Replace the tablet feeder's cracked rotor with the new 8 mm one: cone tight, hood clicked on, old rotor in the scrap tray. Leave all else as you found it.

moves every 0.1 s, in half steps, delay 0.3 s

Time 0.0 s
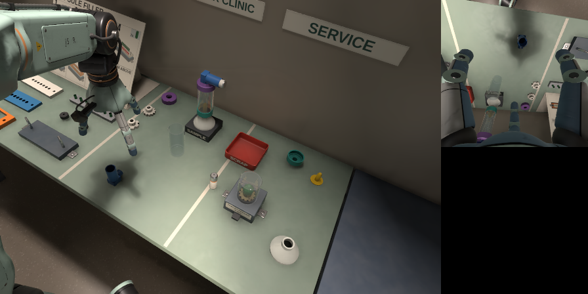C548 R447629375500600500440500580142t500418647i571541647m429541647e436541292

hold
B502501506
B506505520
B511509537
B515513551
B516515558
B516515559
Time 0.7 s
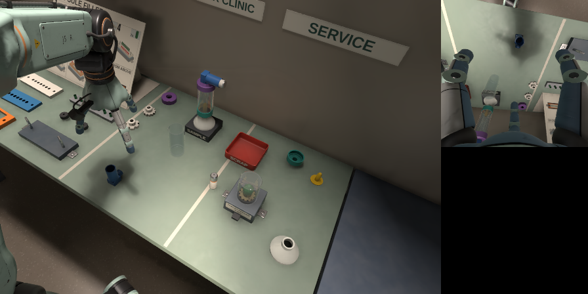C548 R443629378500600500437500577142t500418647i571541647m429541647e436541294

B514512551
B511508537
B506504519
hold
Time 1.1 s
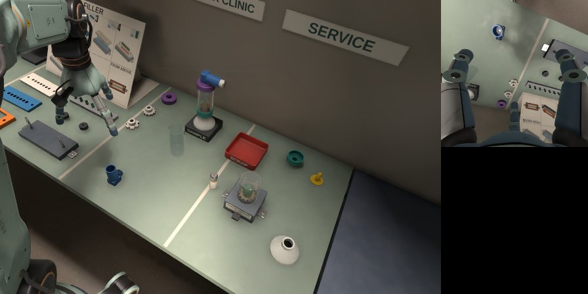C548 R426629389500600499423501564142t500418647i571541647m429541647e435541306

hold
hold
hold
hold
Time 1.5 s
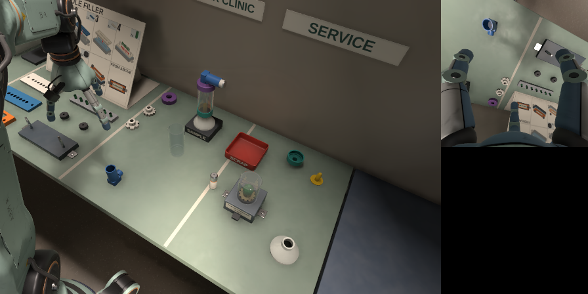C548 R422629391500600500421500561142t500418647i571541647m429541647e434541308

hold
R516500495500506500500t500508500i493496500m507496500
R537500488500512500500t500512500i490494500m510494500
R558500479500522500500t500511500i490495500m510495500
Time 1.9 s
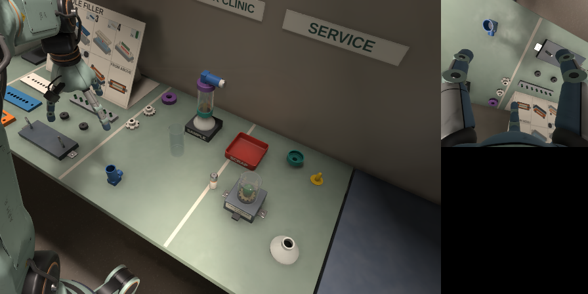C548 R423629391500600500421500561142t500418647i571541647m429541647e434541308

R572500475500532500500t500508499i491495499m509495499
R580500475500536500500t500506500i491495500m509495500
R582500475500536500500t500505500i491494500m509494500
R583500472499536498500t500506500i490494500m510494500
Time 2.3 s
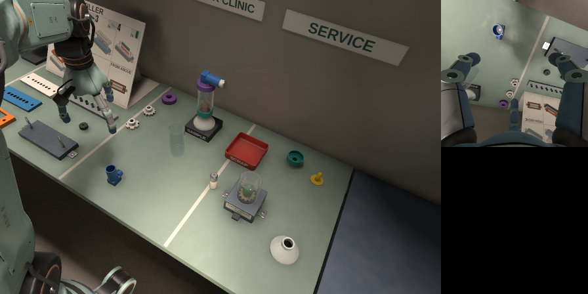C548 R432629387500600500430500571123t500430647i560535647m440535647e435541305

R580500472499536498500t500507500i490494500m510494500
R581500473500536497500t500508500i496498500m504498500
R580500475500536497500t500508500i496498500m504498500
R581500473499536498500t500508500
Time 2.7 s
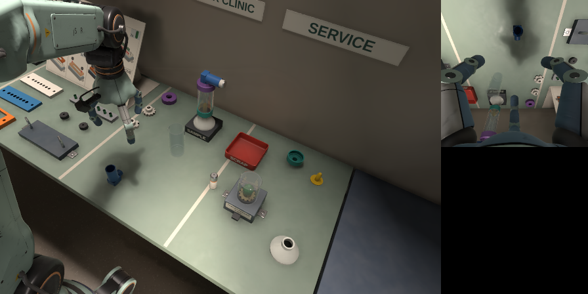C548 R450629381499600500452500588101t500438647i549528647m451528647e435540300

R581500473499536498500t500501500i492495499m508495499
R580500475499536498500t500517498i473484493m527484493
R581500473499536498500t500502500i496498500m504498500
R581500473500536500500i507504501m493504501
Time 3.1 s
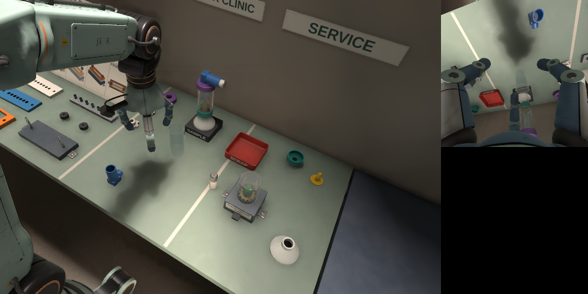C548 R468629375499600500478500598087t500447647i544525647m456525647e435539298

R580500475500536497500
R580500475500536497500t500498500
R580500475499534498500
R581500473499536498500i502501500m498501500
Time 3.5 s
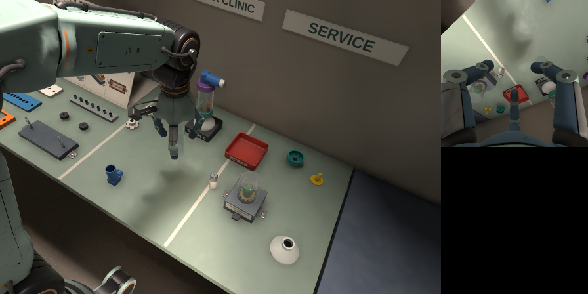C548 R488629368499600500509500600078t500450647i540523647m460523647e437540302

R583500472499536498500
R581500473500536500500
R580500475500536500500
R580500475499536498500
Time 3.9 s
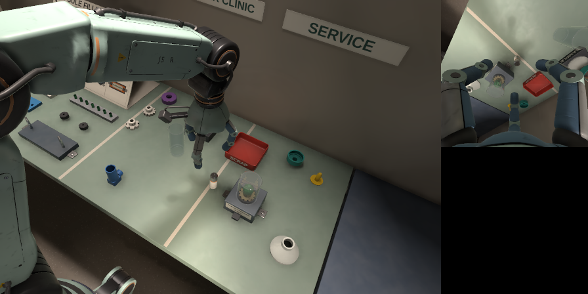C548 R504629363500600500533500594083t500450647i543525647m457525647e441542305

R577502474499534498500
R561506480500524497500
R538510487500514497500
R519508495
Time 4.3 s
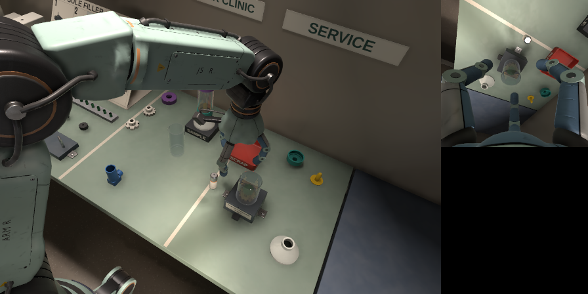C548 R521629356499600500557501582084t500450647i543525647m457525647e450545309

R507504499
hold
hold
hold
